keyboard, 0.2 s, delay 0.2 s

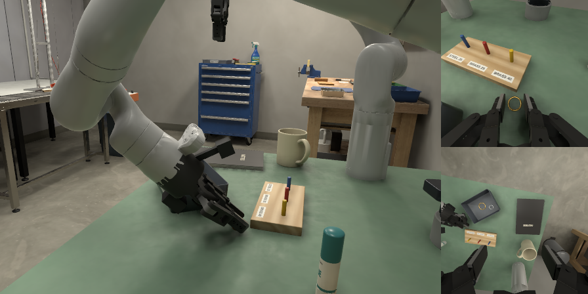R -4 -37 825, 0 100 0, 9 0 100, 85. L 31 277 522, 74 67 11, 14 0 -99, 31. Camera 301, 1 28 96, 100 -3 0

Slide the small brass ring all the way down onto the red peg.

L> d1 f1 s1 x10
